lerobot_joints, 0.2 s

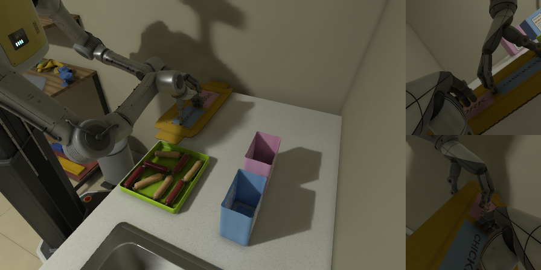R joints 35 11 -58 90 27 -60 10, 572 103 9, 4 -2 -100, 53 85 1, 104, tips 8 -20 127, 24 123 128, 5 122 127, -11 123 126. L joints 1 39 -32 101 30 -9 4, 588 243 9, 49 -30 -82, -69 43 -57, 64, tips 12 -11 134, 25 -91 135, 7 -91 135, -11 -92 131. Torso joints 915. Base. Camera 575 -757 607, 5 77 -64, 100 -8 -1
{"right_j1.pos": 35.3, "right_j2.pos": 11.3, "right_j3.pos": -57.6, "right_j4.pos": 89.6, "right_j5.pos": 27.1, "right_j6.pos": -59.9, "right_j7.pos": 9.8, "right_grip.pos": 100, "right_thumb_x.pos": 7.6, "right_thumb_y.pos": -20.4, "right_thumb_z.pos": 127.3, "right_index_x.pos": 24.5, "right_index_y.pos": 122.5, "right_index_z.pos": 128.5, "right_middle_x.pos": 5.3, "right_middle_y.pos": 122.4, "right_middle_z.pos": 126.8, "right_ring_x.pos": -11.1, "right_ring_y.pos": 123.1, "right_ring_z.pos": 125.8, "left_j1.pos": 1.4, "left_j2.pos": 39.2, "left_j3.pos": -31.8, "left_j4.pos": 101.3, "left_j5.pos": 30.1, "left_j6.pos": -9.1, "left_j7.pos": 3.7, "left_grip.pos": 62, "left_thumb_x.pos": 12.0, "left_thumb_y.pos": -10.7, "left_thumb_z.pos": 134.1, "left_index_x.pos": 24.7, "left_index_y.pos": -90.8, "left_index_z.pos": 135.3, "left_middle_x.pos": 6.6, "left_middle_y.pos": -91.2, "left_middle_z.pos": 135.4, "left_ring_x.pos": -11.2, "left_ring_y.pos": -91.6, "left_ring_z.pos": 131.1, "t1.pos": 915.5, "forward.pos": 0.0, "left.pos": 0.0, "turn_left.pos": 0.0}

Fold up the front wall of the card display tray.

{"right_j1.pos": 35.1, "right_j2.pos": 10.8, "right_j3.pos": -58.3, "right_j4.pos": 86.7, "right_j5.pos": 27.9, "right_j6.pos": -58.9, "right_j7.pos": 9.1, "right_grip.pos": 100, "right_thumb_x.pos": 7.6, "right_thumb_y.pos": 4.6, "right_thumb_z.pos": 133.3, "right_index_x.pos": 24.5, "right_index_y.pos": 110.6, "right_index_z.pos": 132.5, "right_middle_x.pos": 6.4, "right_middle_y.pos": 119.0, "right_middle_z.pos": 128.9, "right_ring_x.pos": -11.1, "right_ring_y.pos": 123.0, "right_ring_z.pos": 125.8, "left_j1.pos": 0.7, "left_j2.pos": 39.0, "left_j3.pos": -30.1, "left_j4.pos": 103.6, "left_j5.pos": 29.1, "left_j6.pos": -11.5, "left_j7.pos": 4.6, "left_grip.pos": 62, "left_thumb_x.pos": 12.1, "left_thumb_y.pos": -11.3, "left_thumb_z.pos": 134.0, "left_index_x.pos": 24.7, "left_index_y.pos": -90.7, "left_index_z.pos": 135.3, "left_middle_x.pos": 6.6, "left_middle_y.pos": -91.3, "left_middle_z.pos": 135.4, "left_ring_x.pos": -11.2, "left_ring_y.pos": -91.8, "left_ring_z.pos": 131.1, "t1.pos": 913.9, "forward.pos": 0.0, "left.pos": 0.0, "turn_left.pos": 0.0}
